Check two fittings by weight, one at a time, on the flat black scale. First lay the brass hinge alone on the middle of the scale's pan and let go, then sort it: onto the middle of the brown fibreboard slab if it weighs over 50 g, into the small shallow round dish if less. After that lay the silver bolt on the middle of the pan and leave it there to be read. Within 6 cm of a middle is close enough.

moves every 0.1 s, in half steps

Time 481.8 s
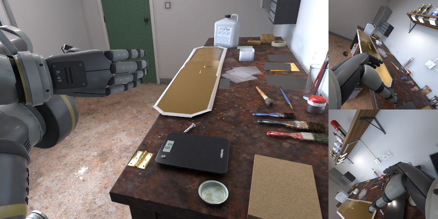C529 R480521340522516596597500478080t513490603i518589604m503590605r489590602l476588586e461569248 L452559447589526463462497407081t513510603i518411604m503411605r489410602l476412586e360610417

hold
Lm500501500
Li498500500m500516499r500509501l500502501
Li496500500m500537488r500536496l502520506
Li496500500m501548468r502554473l505545497
Li497500500m502537463r502545457l506552474
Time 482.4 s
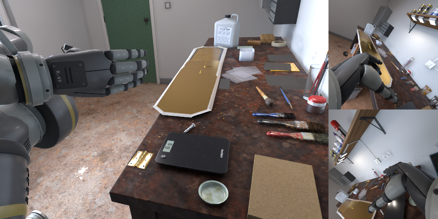C529 R480521340522516596597500478080t513490603i518589604m503590605r489590602l476588586e461569248 L452559447589526463462497407065t513510603i514411604m504455585r490456589l479445590e360610417

Lm502517472r502522461l504534460
Lr501504479l502512467
Lm500501494l500501487
Lm500500496l501500498
L503500499500502500500r500500498l500500498
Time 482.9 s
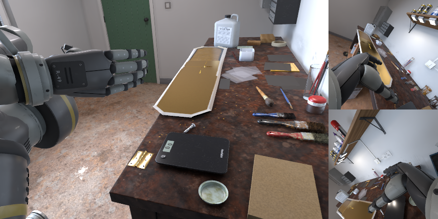C529 R480521340522516596597500478080t513490603i518589604m503590605r489590602l476588586e461569248 L452559447589526463462497407061t513511603i513411604m505464563r492467558l482468553e360610417

L514504492503508503500l501500498
L532512482510520508500
L553522469515532510500r500500499l500499499e518488537
L568532455521546512500e524480550
L579542440526556516500e533472564
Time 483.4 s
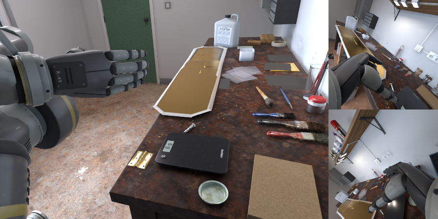C529 R480521339522516596597500477080t513490603i518589604m503590605r489590602l476588586e461570248 L464565438572540444437504422061t513511603i513411604m505463563r492467556l482467550e364607425

L580550426530564516500r500499499e544470570
L573560415531572514500e550466571
L566570405529576513500e557462569
L552576402527576513500e562460567
L534578406524574509500e563458560
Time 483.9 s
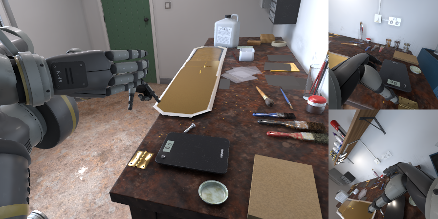C529 R480521340522516596597500477080t513490603i518589604m503590605r489590602l476588586e461569248 L480584413518564426402507482061t513511603i513411604m505463563r492466555l482467550e378598444

L518576413519568507500e560460551
L506572423515560506500e555466540
L496562437511552504500e548474531
L493548452507540503500e538480523
L492534469504528501500e527486514
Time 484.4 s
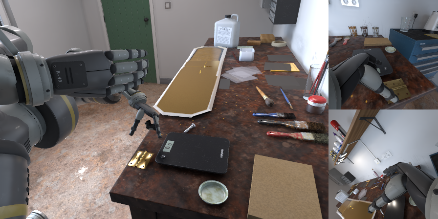C529 R480521339522516596597500477080t513490603i518589604m503590605r489590602l476588586e461569247 L479601396480572434405502531061t513511603i513411604m505463563r492466555l482467550e392589454

L493518485502514501500
L498506495
hold
hold
hold
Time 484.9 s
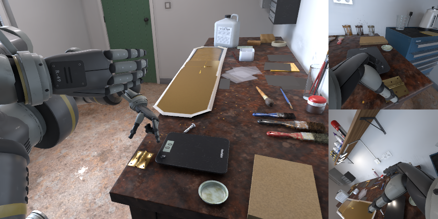C529 R480521340522516596597500477080t513490603i518589604m503590605r489590602l476588586e461569248 L479603395478572435406502535061t513511603i513411604m505463563r492466555l482467550e394588455

L496508494t500498501i500502501
L492520488500502500500t500495501i500504501
L487530484
L486538482t500495501i500505501
L486540482
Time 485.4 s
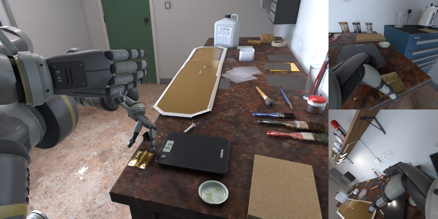C529 R480521339522516596597500477080t513490603i518589604m503590605r489590602l476588586e461569248 L476610391477572435406502535051t513506604i513420606m505463563r492466555l482467550e391590454

L490538486
L495530492
L497522497t500499500
L498518499t500492502i500505501m500500499r500500499l500500499
L498512499t500502499i500494498r500501500l500501500
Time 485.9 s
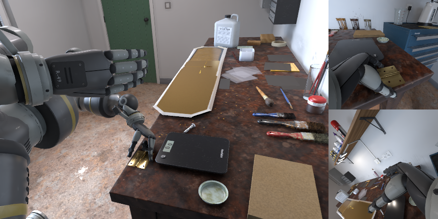C529 R480521339522516596597500477080t513490603i518589604m503590605r489590602l476588586e461569248 L474617389477572435406502535045t513501606i514423607m505463562r492466555l482467550e389591453

L500506500t500498500i500498499r500501500
Lt500482501i500515501m500500498r500500499l500500499
Lt501463498i501533498m500500497r500500497l501500498
Lt502460495i501537495
Lt500471497i500522497m500500497l501499498
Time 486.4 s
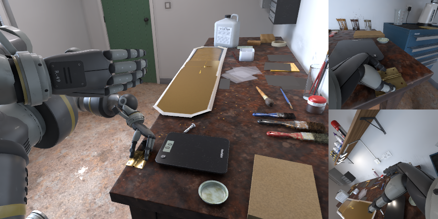C529 R480521339522516596597500478080t513490603i518589604m503590605r489590602l476588586e461569248 L474616390477572435406503535029t516492607i515437609m505463559r492467553l483468548e389592452

Lt500459486i502531485m500500497r500500498l501500498
Lt500460486r500500498
Lt500460487i502532486m500500497r500500498l500500498
hold
Li502531488m500500498r500500498l500500498
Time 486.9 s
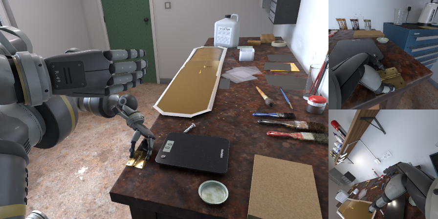C529 R480521339522516596597500477080t513490603i518589604m503590605r489590602l476588586e461570247 L474616389477572435407502535030t516492605i514435606m505463555r492467551l482467546e389591452

hold
L503504499t500461488m500499498r500499498l500499498
L501498498i488524490
L508488497i495497502
L511478498t500466489r499499499l500499499
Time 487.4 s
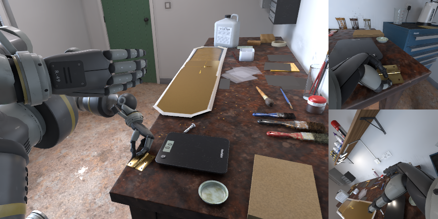C529 R480521340522516596597500477080t513490603i518589604m503590605r489590602l476588586e461569248 L473616390476572435407501536003t515478604i517464596m505462553r492466548l482466543e389591452

L509480499t501470489i499502501e508488507
L500492500i501511496e502490505
Lt499509504i498488505m500501510r500501508l500502507e500500500
Lt500506504i498492505
Lt500502503i498494504
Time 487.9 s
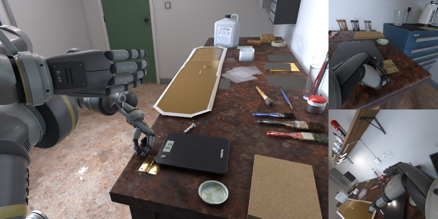C529 R480521339522516596597500478080t513490603i518589604m503590605r489590602l476588586e461569247 L474614389477572435406502535001t513470604i513449605m505464561r492467554l482468549e390590453

Lt500498501i500501501
Lt500495500i501506500
Lt500498500i500504500
L499492502t500507500i499496499
L497480503t500511500i499491499
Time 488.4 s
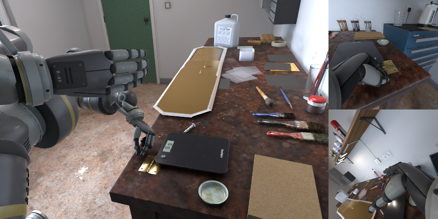C529 R480521339522516596597500478080t513490603i518589604m503590605r489590602l476588586e461569247 L474612390477572435406502535000t513469604i513452605m505463563r492467556l482467550e390590453

L497474503t500513500i499488500
L497474503t500513500i500488500
L497482501t500512500i500488500
Lt500512500i500488500
L500498500t500512500i500488500
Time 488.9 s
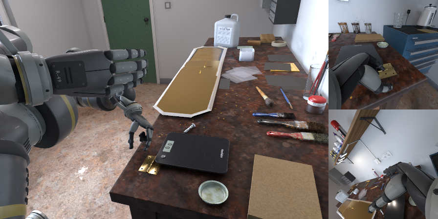C529 R480521339522516596597500478080t513490603i518589604m503590605r489590602l476588586e461569247 L473608390477572435406502535027t513488604i513433605m505463563r492467556l482467550e389589453

Lt500512500i500489500
Lt500512500i500489500
Lt500512500i500489500
Lt500509500i500491500
R497496501 L500502500
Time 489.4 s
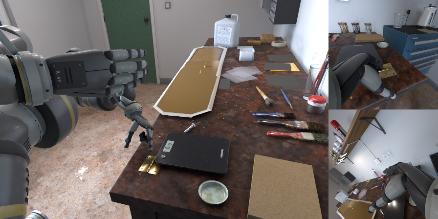C529 R480521340522516596597500477080t513490603i518589604m503590605r489590602l476588586e461569247 L474608390477572435406502535053t512505605i513416605m505463563r492467556l482467550e389589453

R496488500e488482491 Li500499500e502492505
R495480502499500497500e475470486 L500502500e503486510
R493472502e469466486 Le504484512
R497470501e466466489 L499504502e504482512
R500468500e460462491 Le506478513
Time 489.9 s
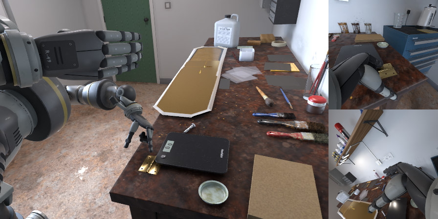C529 R479514340522517596597499478080t513490603i518589604m503590605r489590602l476588586e455561245 L474608390477572435406502535054t512506605i513416605m505463563r492467556l482467550e389586455

R500464500e456460492 Le505476515
R498460499e455460494 Le506474513
R500462500e456460496 Le504474512
R504466500e461462496 Le505474510
R504468500e465466497 L500500500e503476508
